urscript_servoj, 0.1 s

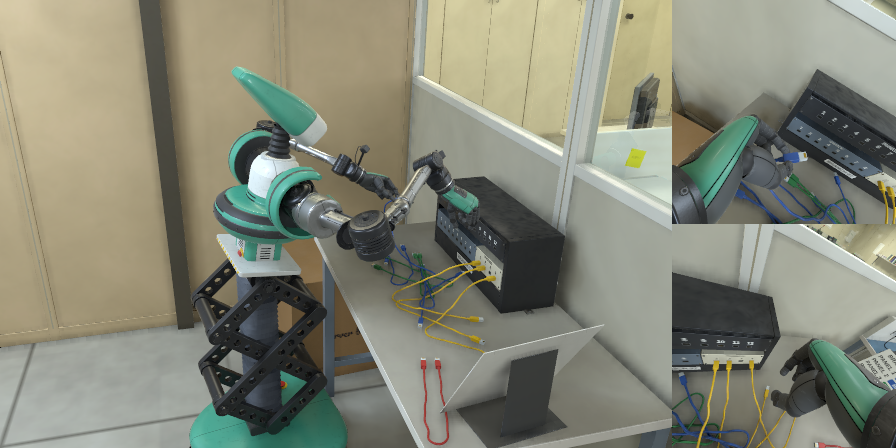R joints 130 84 -103 124 -112 86 -98, 485 -346 1048, 13 16 -98, 77 -64 0, 14, tips 15 26 124, 15 67 125, 7 44 74, -10 40 66, -21 39 59. L joints 100 71 -103 132 -150 42 -38, 518 110 957, 32 -78 -54, -87 -47 16, 1, tips 13 -36 123, 16 -58 125, 7 -45 63, -10 -42 56, -22 -42 51. Torso joints 213. Base. Camera -490 -1685 1776, 36 84 -41, 92 -40 0
servoj([2.2736, 1.4579, -1.7898, 2.1566, -1.9474, 1.5061, -1.7080]) # right
rq_move(217) # right
set_thumb([0.015, 0.026, 0.124]) # right
set_index([0.015, 0.067, 0.125]) # right
set_middle([0.007, 0.044, 0.074]) # right
set_ring([-0.010, 0.040, 0.066]) # right
set_little([-0.021, 0.039, 0.059]) # right
servoj([1.7408, 1.2402, -1.7910, 2.3011, -2.6148, 0.7310, -0.6582]) # left
rq_move(253) # left
set_thumb([0.013, -0.036, 0.123]) # left
set_index([0.016, -0.058, 0.125]) # left
set_middle([0.007, -0.045, 0.063]) # left
set_ring([-0.010, -0.042, 0.056]) # left
set_little([-0.022, -0.042, 0.051]) # left
set_torso([0.213])
set_base([0.000, 0.000, 0.0000])

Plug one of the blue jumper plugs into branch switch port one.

servoj([2.2750, 1.4572, -1.7885, 2.1559, -1.9466, 1.5077, -1.7085]) # right
rq_move(216) # right
set_thumb([0.015, 0.027, 0.125]) # right
set_middle([0.006, 0.043, 0.074]) # right
servoj([1.7926, 1.2589, -1.7516, 2.3435, -2.5966, 0.8803, -0.5430]) # left
rq_move(255) # left
set_thumb([0.017, -0.055, 0.115]) # left
set_index([0.020, -0.037, 0.115]) # left
set_ring([-0.011, -0.042, 0.056]) # left
set_little([-0.021, -0.041, 0.052]) # left
set_base([0.000, 0.000, -0.0001])
